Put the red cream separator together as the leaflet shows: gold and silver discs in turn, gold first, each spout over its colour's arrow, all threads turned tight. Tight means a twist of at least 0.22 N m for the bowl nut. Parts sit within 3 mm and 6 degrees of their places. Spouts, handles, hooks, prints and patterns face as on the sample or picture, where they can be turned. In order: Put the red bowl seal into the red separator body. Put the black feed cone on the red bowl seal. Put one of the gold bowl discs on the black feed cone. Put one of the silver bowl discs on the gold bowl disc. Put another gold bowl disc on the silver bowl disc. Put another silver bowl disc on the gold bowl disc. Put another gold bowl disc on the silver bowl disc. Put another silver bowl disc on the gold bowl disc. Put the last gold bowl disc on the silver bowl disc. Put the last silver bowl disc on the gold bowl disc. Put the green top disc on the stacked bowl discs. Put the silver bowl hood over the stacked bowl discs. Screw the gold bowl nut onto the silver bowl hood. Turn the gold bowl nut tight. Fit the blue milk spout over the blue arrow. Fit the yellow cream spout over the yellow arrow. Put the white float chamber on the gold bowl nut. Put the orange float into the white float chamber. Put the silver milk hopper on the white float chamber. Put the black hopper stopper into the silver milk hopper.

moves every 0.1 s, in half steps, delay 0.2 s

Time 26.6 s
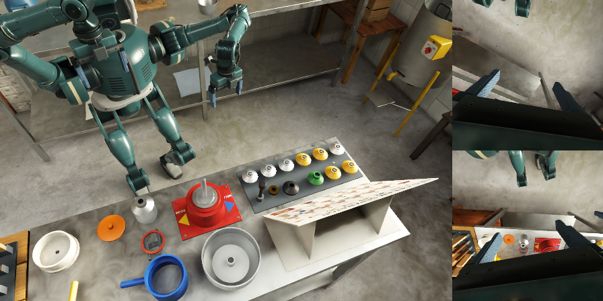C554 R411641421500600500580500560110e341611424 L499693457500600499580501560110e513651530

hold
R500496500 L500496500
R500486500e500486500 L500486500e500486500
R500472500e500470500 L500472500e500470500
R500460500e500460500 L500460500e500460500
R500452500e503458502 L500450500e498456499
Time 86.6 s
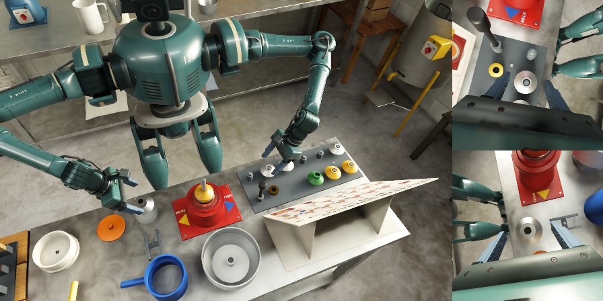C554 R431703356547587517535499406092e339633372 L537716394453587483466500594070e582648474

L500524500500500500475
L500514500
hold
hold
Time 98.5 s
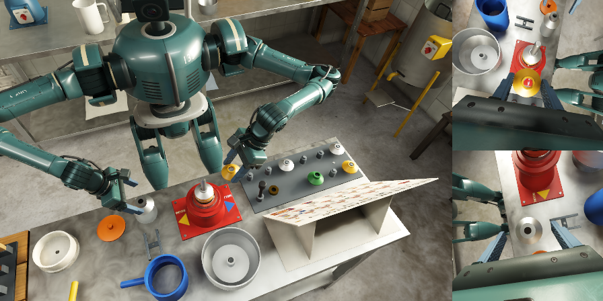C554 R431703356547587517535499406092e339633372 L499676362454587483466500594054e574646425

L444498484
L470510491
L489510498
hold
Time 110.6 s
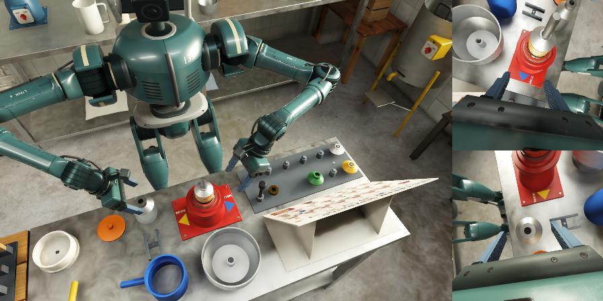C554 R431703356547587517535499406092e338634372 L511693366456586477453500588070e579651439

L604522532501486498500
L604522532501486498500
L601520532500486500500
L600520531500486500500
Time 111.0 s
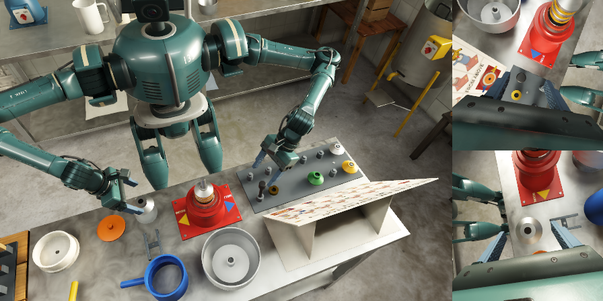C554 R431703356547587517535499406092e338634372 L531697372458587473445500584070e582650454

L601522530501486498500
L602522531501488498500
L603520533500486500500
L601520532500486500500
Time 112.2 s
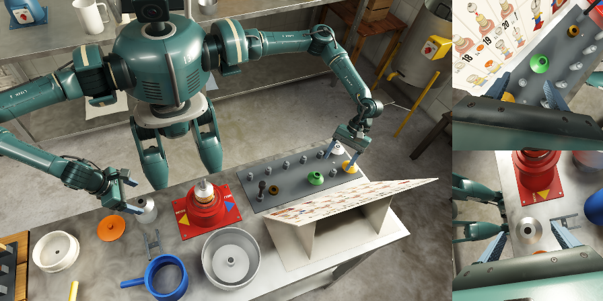C554 R431703356547587517535499406092e338634372 L602711393469586460421500561070e581644478

L555512515500492500500
L530506509e503496488
Le502492494
L503498499501498498500
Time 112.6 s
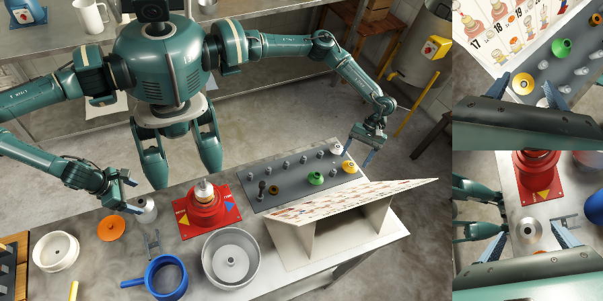C554 R431703356547587517535499406092e338634372 L615714397471586459418500557070e582646474

hold
hold
L500512500
L499526502
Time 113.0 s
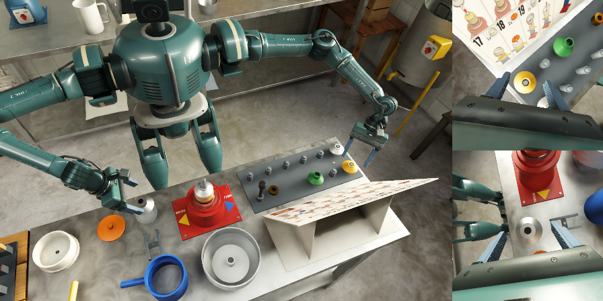C554 R431703356547587517535499406092e338634372 L615713397472587459417500556070e582646474

L499538502
L502544501
L500536500
L500524500500500500475
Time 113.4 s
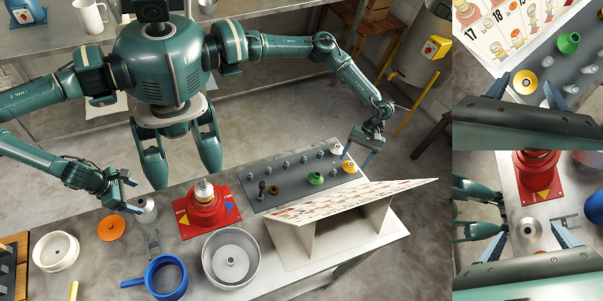C554 R431703356547587517535499406092e338634372 L615720398472587459417500556070e582647473

L500512500
L500506500
hold
L500502500
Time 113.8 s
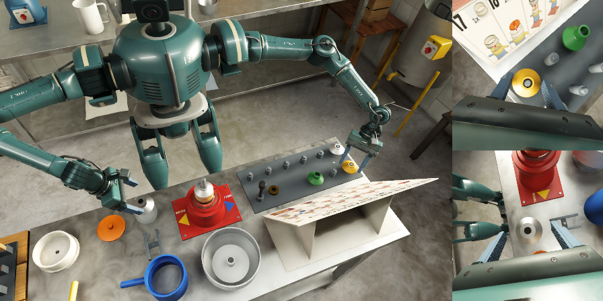C554 R431703356547587517535499406092e338634372 L615724398472587459417500556055e582649470

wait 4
L500488500
L500474500
L499460497
L491454496
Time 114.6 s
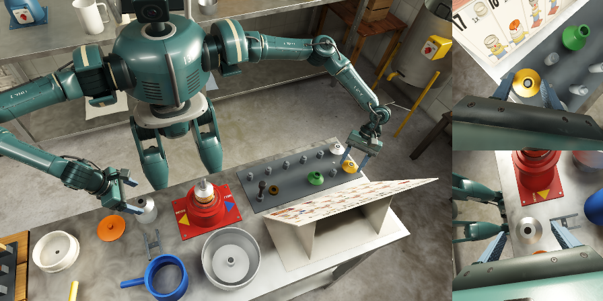C554 R432703356547587517535499406092e338634372 L615723398472587459417500556054e582648471

L468456490500504500500
L445462482500510500500
L423464474499512502500
L411466471499512502500
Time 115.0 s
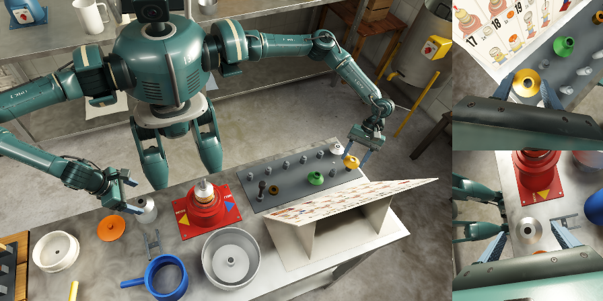C554 R431703356547587517535499406092e338634372 L612714397472587459418500557054e582645475

L406466470500512500500
L406466470500512500500
L406468470499512502500
L406468470499512502500
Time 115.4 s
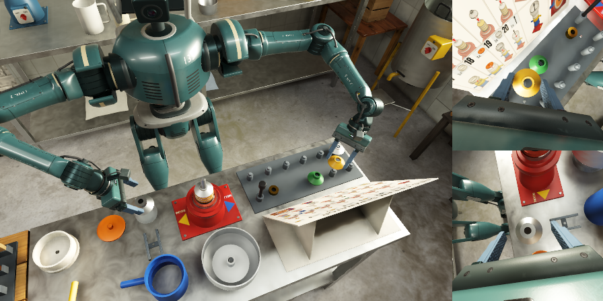C554 R431703356547587517535499406092e338634372 L593707391468587462423500564054e581643479

L405470469499512502500
L406470470500514500500
L405468469500514500500
L408466469499512502500
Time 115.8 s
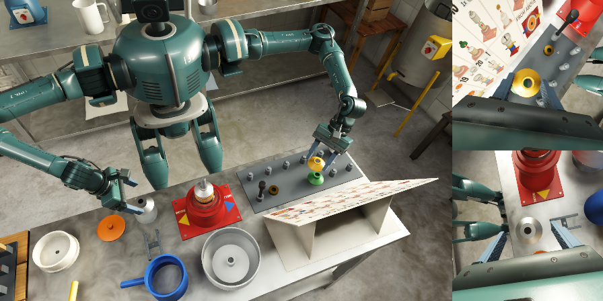C554 R431703356547587517535499406092e338634372 L572700384465587465429500571054e581643478

L406466470499512502500
L408468472500512500500
L406468470500512500500
L405468469500512500500e502504436
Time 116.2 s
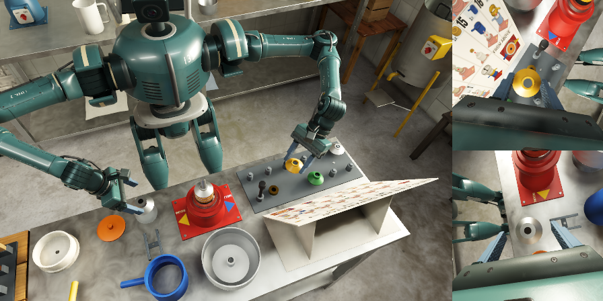C554 R431703356547587517535499406092e338634372 L551692378461587468437500578054e582645470

L406468468499512502500e497500426
L409470470499512502500
L408468472500514500500
L406466470500514500500
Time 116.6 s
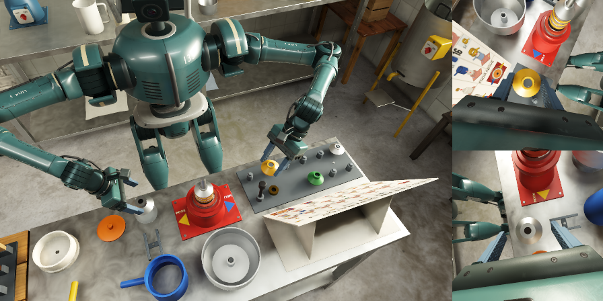C554 R431703356547587517535499406092e339633372 L530685371459587472445500583054e583646455

L406468470500512500500
L406470470499512502500
L406470470499512502500
L406470470499512502500e458484416
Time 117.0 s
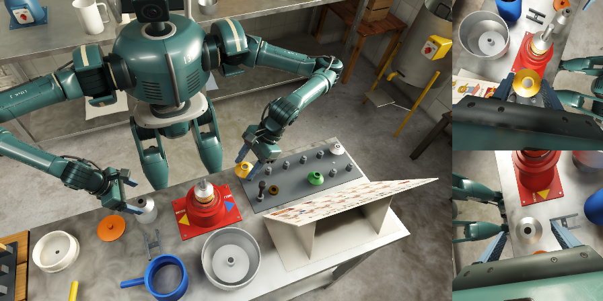C554 R431703356547587517535499406092e339633372 L506677364456587477454500589054e577646431

L413478472500512500500e455484424
L422490476500510500500e454490433
L446504483500508500500
L474512492
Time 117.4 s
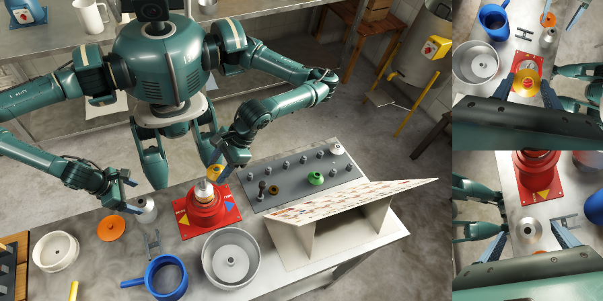C554 R431703356547587517535499406092e339633372 L486672358454587482463500593054e566643413

L491506496499502502500
L498504499
hold
hold
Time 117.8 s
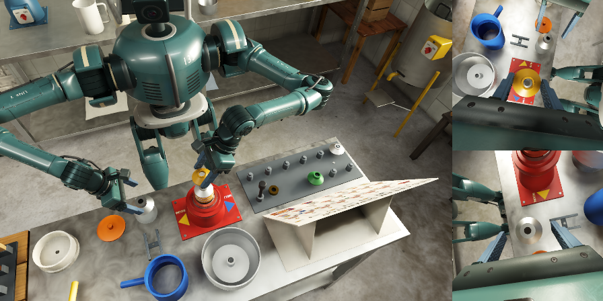C554 R432703356547587517535499406092e338634372 L480673356453587483466500594054e564644410

L502508501
L502518501
L501524503
L501530503
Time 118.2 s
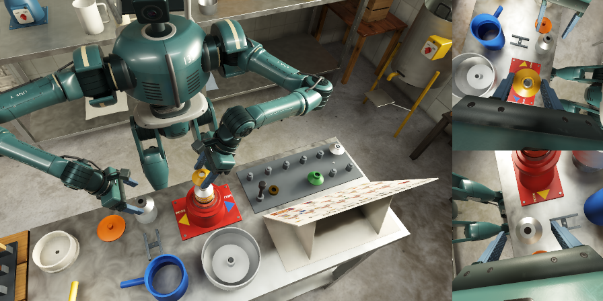C554 R431703356547587517535499406092e338634372 L481675356453587483466500594054e564645411

L502542501
L500552500
L500548500
L500534500
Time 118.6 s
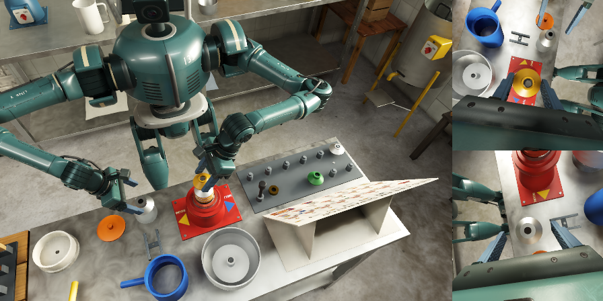C554 R431703356547587517535499406092e338634372 L481683357453587483466500594054e565649412

L500524500
L499518502
L500510500
hold
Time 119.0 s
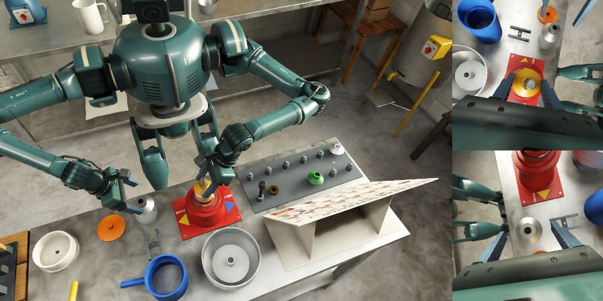C554 R431703356547587517535499406092e338634372 L481690357453587483466500594054e565653413

hold
L500504500500500500516
hold
hold
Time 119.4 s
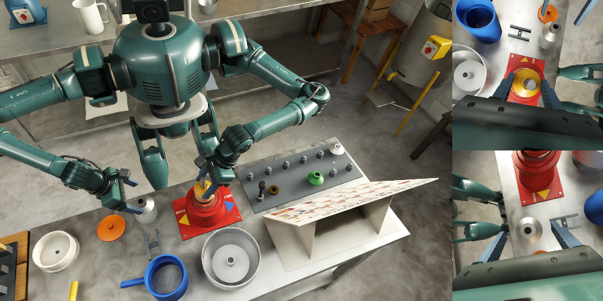C554 R431703356547587517535499406092e338634372 L481690357453586483466500594054e565653413

hold
hold
hold
L500492500
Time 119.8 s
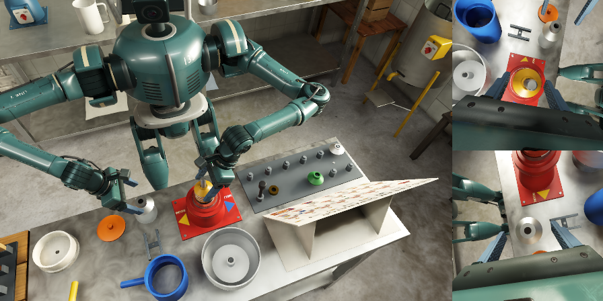C554 R431703356547587517535499406092e338634372 L481691357453586483466500594070e565653413

L500482500
L513478506
L535484516
L560496529
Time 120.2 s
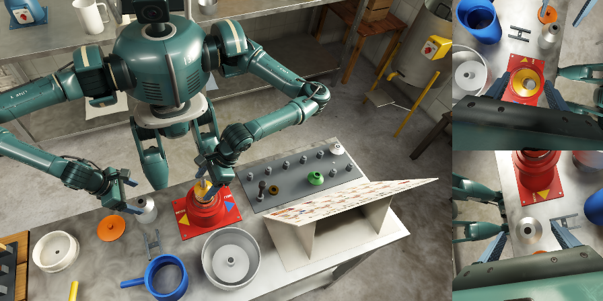C554 R431703356547587517535499406092e338634372 L481689357453586483466500594070e565652413

L581508541
L591516547e550496594
L596520551
L596522551
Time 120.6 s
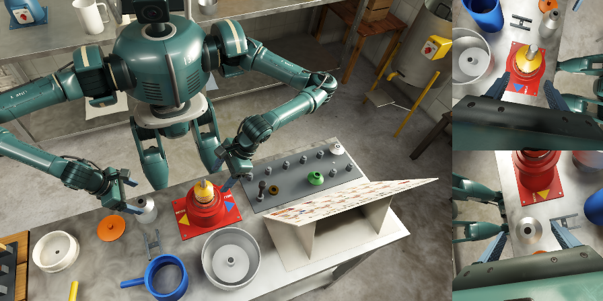C554 R431703356547587517535499406092e338634372 L498689365453586482466500594070e575651430

L596522548
L596522548
L596522548503500499500
L593522548
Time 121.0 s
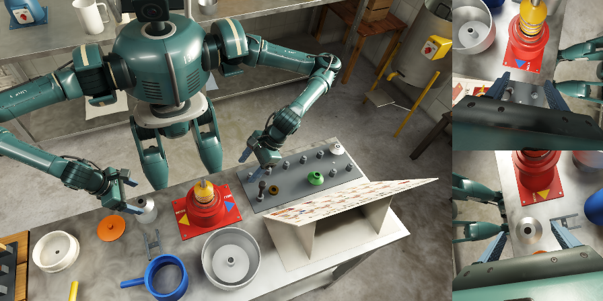C554 R431703356547587517535499406092e339633372 L517693375453586482466501594070e581650447

L593522548
L596522548
L597522549
L596522551
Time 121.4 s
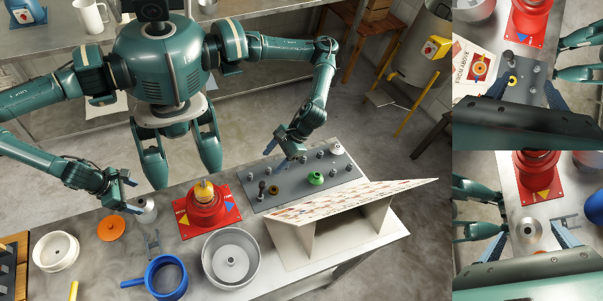C554 R431703356547587517535499406092e339633372 L541699387453586482465500594070e582646470

L594522550
L593520548
L594520547
L596522548
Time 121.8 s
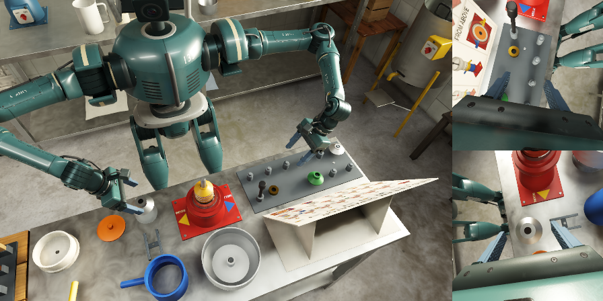C554 R431703356547587517535499406092e339633372 L560703396453586482465500594070e581642479

L594522550
L594522550
L596522548
L591522547
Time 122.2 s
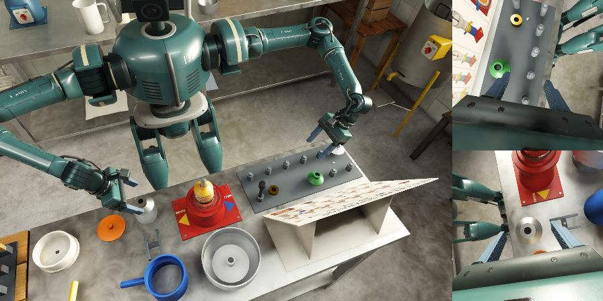C554 R431703356547587517535499406092e339633372 L582708407453586482465501594070e580640484

L588520545
L574518538
L549512524503502499500
L527506514
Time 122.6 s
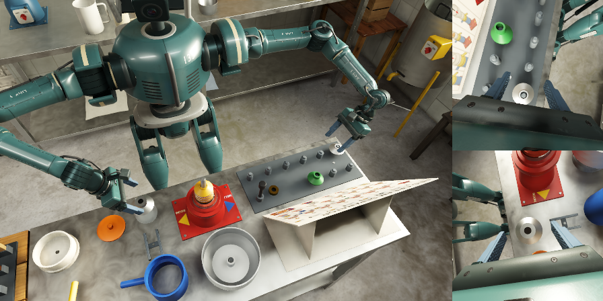C554 R431703356547587517535499406092e339633372 L603713418453586482465501594070e580643481

L511502505500500500500
hold
hold
L499512497501500498500
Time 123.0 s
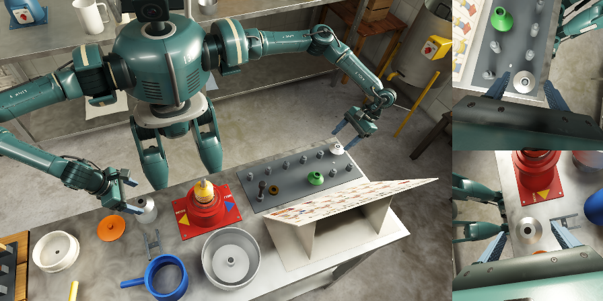C554 R431703356547587517535499406092e339633372 L607713420453586483466500594070e581644479

L501524496
L499538497
L500546500
L500538500
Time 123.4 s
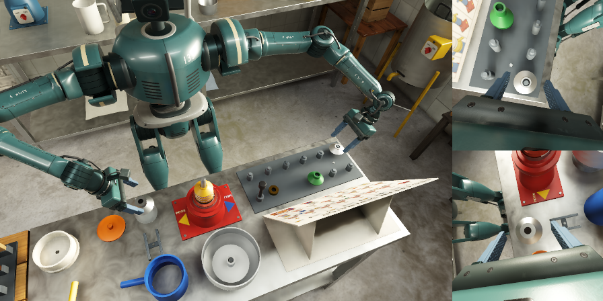C554 R431703356547587517535499406092e339633372 L607718419453587483466500594070e581646477

L500524500500500500475
L499512497
L500506500
hold
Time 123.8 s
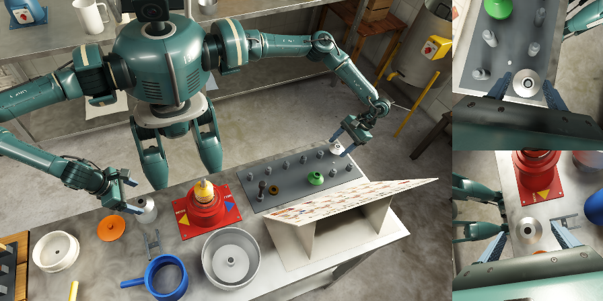C554 R431703356547587517535499406092e339633372 L607724419453587483466500594061e581648475

hold
L502488501500500500490
L500474500500500500490
L498460499
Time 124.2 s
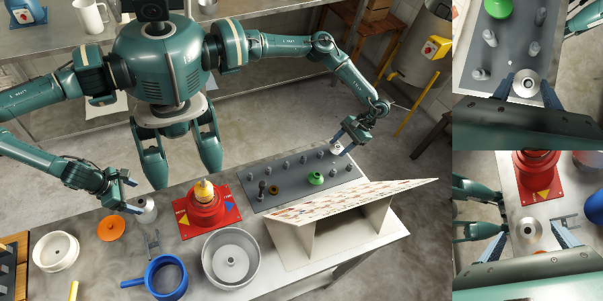C554 R431703356547587517535499406092e339633372 L607724419453587483466500594054e581648475

L491454496
L470456484
L447460471
L429464462
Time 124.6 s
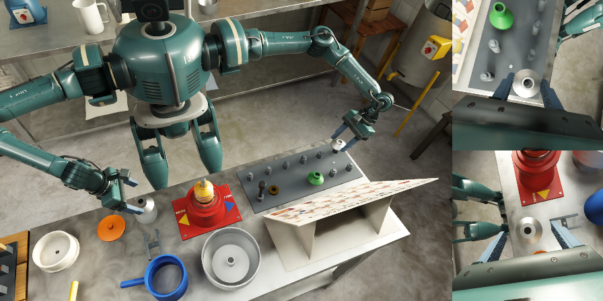C554 R431703356547587517535499406092e339633372 L605716418453587483466500594054e581645478

L415466457500500500500
L411468457
L412468455
L414470456
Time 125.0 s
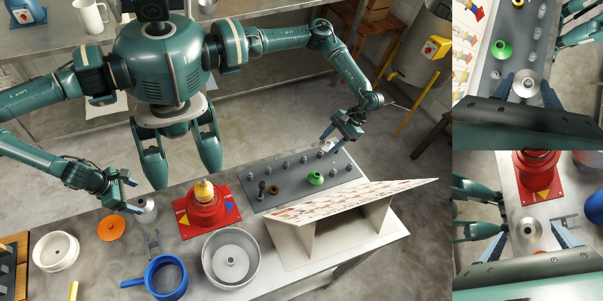C554 R431703356547587517535499406092e339633372 L586707409454587483466500594054e580640484

L413468453
L410468454
L412468455
L412468455
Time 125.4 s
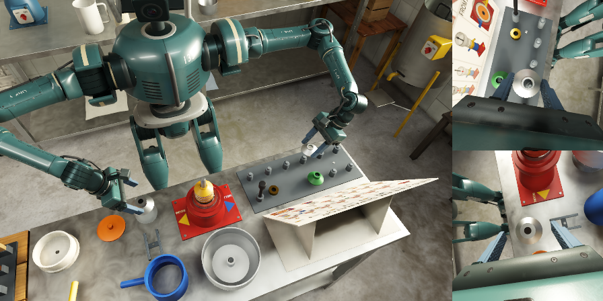C554 R431703356547587517535499406092e339633372 L569701400453587483466500594054e580641483

L412470455
L414470456
L414468456498498499500e507514447
L412468455
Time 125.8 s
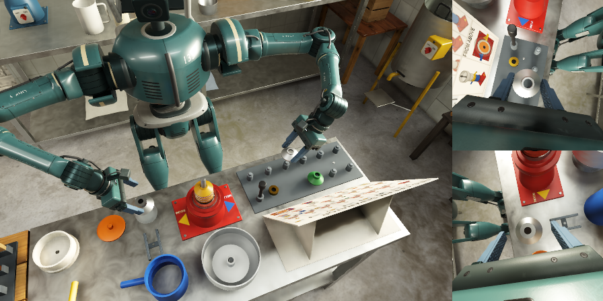C554 R431703356547587517535499406092e339633372 L549694390453587484466499594054e582644476

L412468455499500502500
L412470455
L413470453
L412468455
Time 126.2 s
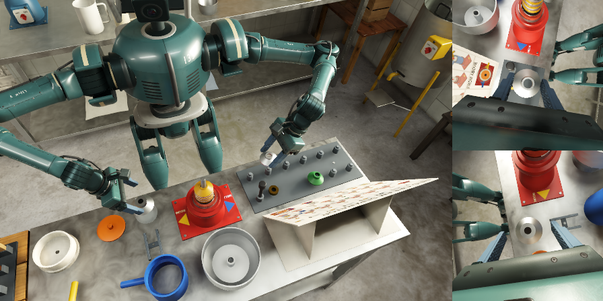C554 R431703356547587517535499406092e339633372 L527686379453587483466500594054e582649457

L412466455e482502408
L414468456e477494409
L412470455
L410470454
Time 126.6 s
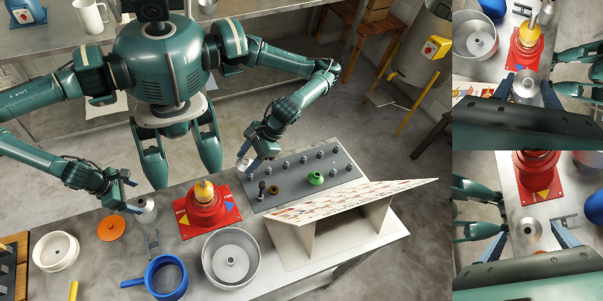C554 R431703356547587517535499406092e339633372 L510679371453587483466499594054e580650441

L412472455
L417478458
L426488462
L451502476497500501500
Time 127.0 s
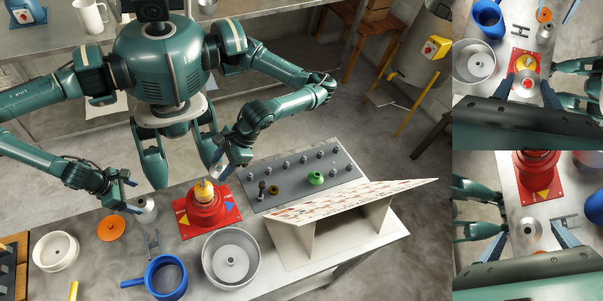C554 R431703356547587517535499406092e339633372 L488673360453587484466499594054e568648416

L475512488
L491510496
L498504499
hold
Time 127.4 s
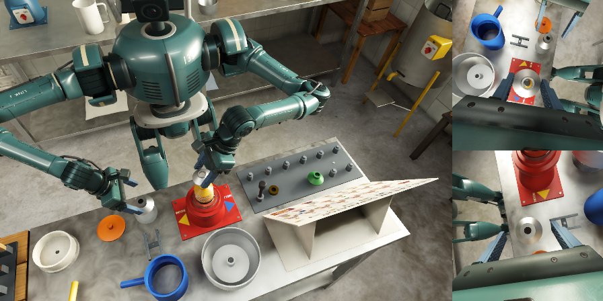C554 R431703356547587517535499406092e339633372 L480674356453587483466500594054e563648410

hold
L502512501
L502524501
L501534503
L501542503
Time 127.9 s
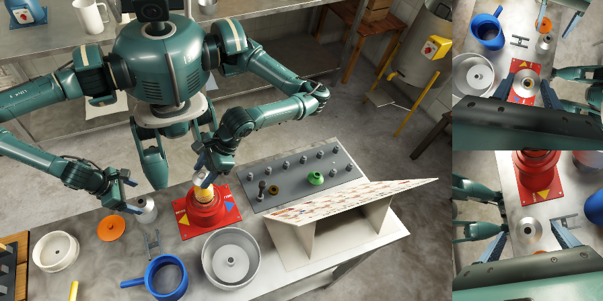C554 R431703356547587517535499406092e339633372 L480675356453587483466500594054e563649410

L500546500
L500546500
L500536500
L500524500
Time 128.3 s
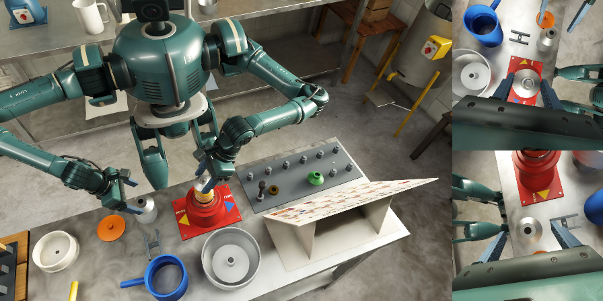C554 R431703356547587517535499406092e339633372 L481684357453587483466500594054e564654412

L500512500
hold
hold
L500506500501500498516
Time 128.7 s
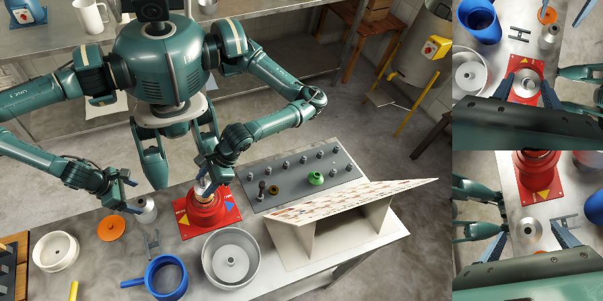C554 R431703356547587517535499406092e339633372 L480689357453586483466500594054e564656413

hold
hold
L500500500
L500494500
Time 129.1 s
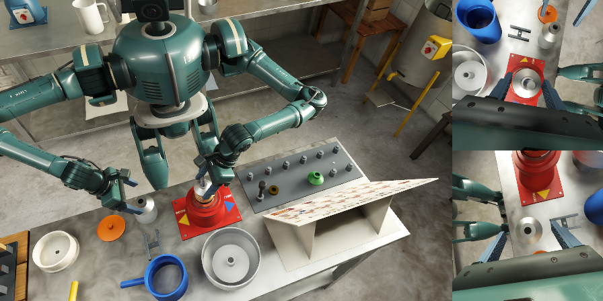C554 R431703356547587517535499406092e339633372 L480690357453587483466500594069e564656413

L500482500
L512478503
L535486512
L564498519
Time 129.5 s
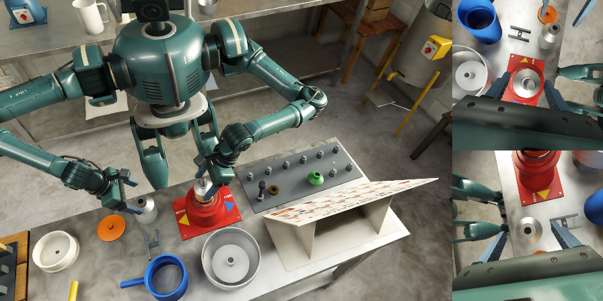C554 R431703356547587517535499406092e339633372 L481687357453587483466500594070e564655413

L587512528
L600522531
L602528531
L601528530e535492584
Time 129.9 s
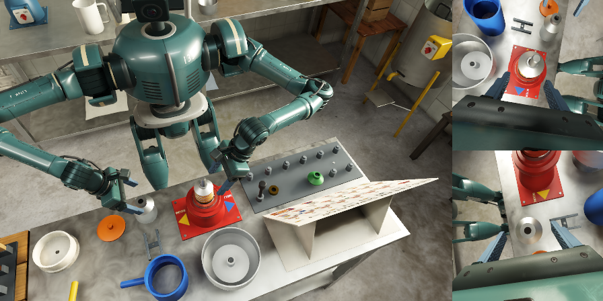C554 R431703356547587517535499406092e339633372 L496688361453587483466500594070e574655428

L602528531
L602528531
L601530530
L599528528
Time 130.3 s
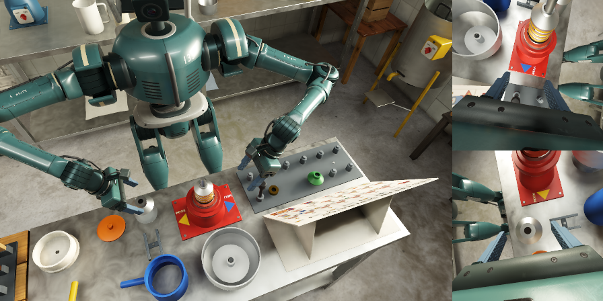C554 R431703356547587517535499406092e339633372 L516693367453587482466500594070e579654442

L600528531503500499500
L600528531
L601528530
L601528530
